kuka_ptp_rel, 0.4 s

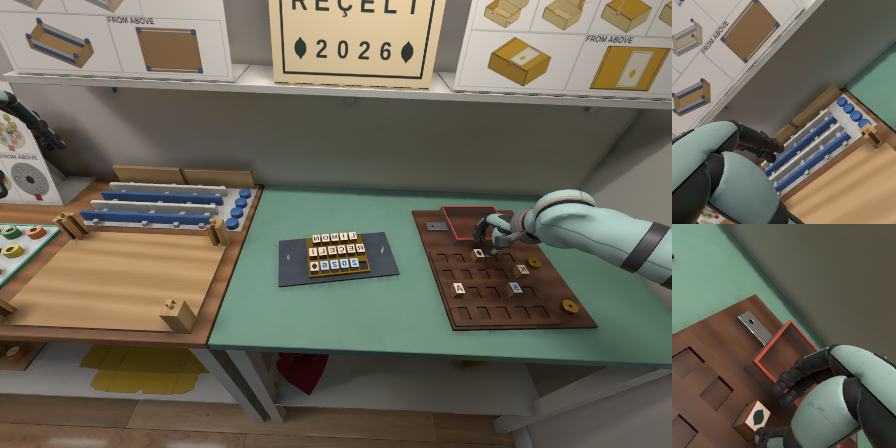R joints 41 86 -38 106 75 -60 63, 558 -408 55, 0 0 -100, 100 -9 0, 28, tips 12 19 104, 20 60 105, 5 60 105. L joints 104 94 -61 112 119 -97 75, 523 303 328, 0 1 -100, -100 0 0, 81, tips 13 10 103, 18 -89 104, 3 -90 105. Torso joints 187. Base. Camera 207 -12 508, 70 -11 -70, -13 -99 3

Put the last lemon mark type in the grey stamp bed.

R: PTP_REL {A1 -0.58, A2 -0.73, A3 -0.24, A4 -0.74, A5 -0.58, A6 1.05, A7 -1.29}
R: GRIP(28.8)
L: PTP_REL {A1 0.03, A2 -0.04, A3 -0.01, A4 0.00, A5 0.00, A6 -0.04, A7 0.05}
